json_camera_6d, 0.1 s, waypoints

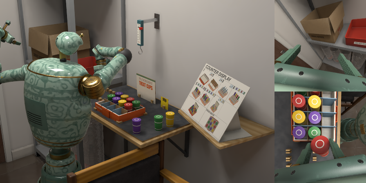R -209 -54 2525, 18 98 6, -63 16 -76, 51. L -842 -361 2636, 19 5 98, 75 63 -18, 110. Base. Camera 1033, -1 -93 -36
{"right": {"position": [-0.209, -0.054, 2.525], "rotation": [0.757, -0.099, -0.645, -0.628, 0.158, -0.762], "gripper": 0.051}, "left": {"position": [-0.842, -0.361, 2.636], "rotation": [0.629, -0.773, -0.082, 0.753, 0.632, -0.184], "gripper": 0.110}, "base": [0.000, 0.000, 0.000]}

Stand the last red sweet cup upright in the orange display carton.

{"right": {"position": [-0.220, -0.050, 2.505], "rotation": [0.762, -0.321, -0.563, -0.529, 0.194, -0.826], "gripper": 0.046}, "left": {"position": [-0.842, -0.360, 2.636], "rotation": [0.627, -0.774, -0.085, 0.754, 0.631, -0.184], "gripper": 0.110}, "base": [0.000, 0.000, 0.001]}
